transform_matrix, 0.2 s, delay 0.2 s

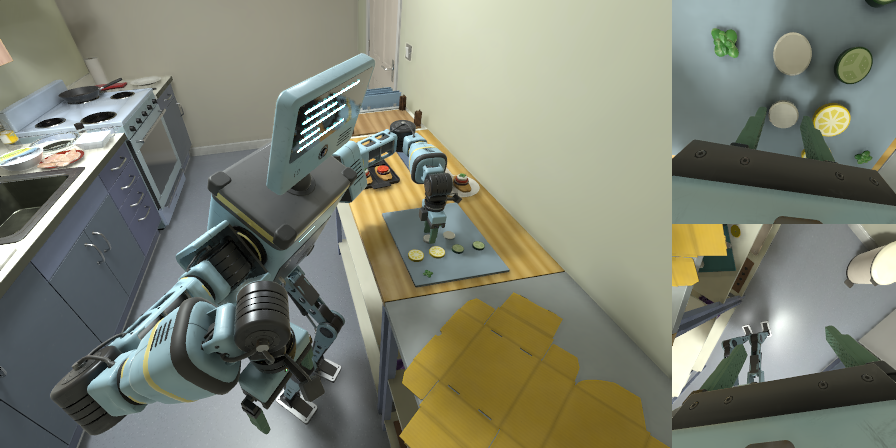R 378 -411 256, 0 0 -100, 0 -100 0, 110. L 395 344 37, -1 -1 -100, 59 -81 0, 48. Base. Camera 613 -579 823, -43 65 -62, 86 52 -6
right matrix: 1.000 0.000 0.000 0.378 0.000 -1.000 0.000 -0.411 0.000 0.000 -1.000 0.256; gripper: 0.110
left matrix: 0.805 0.593 -0.006 0.395 0.593 -0.805 -0.007 0.344 -0.009 0.002 -1.000 0.037; gripper: 0.048
base: 0.000 0.000 0.000

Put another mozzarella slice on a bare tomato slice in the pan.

left matrix: 0.806 0.593 -0.006 0.395 0.592 -0.806 -0.007 0.343 -0.010 0.002 -1.000 0.023
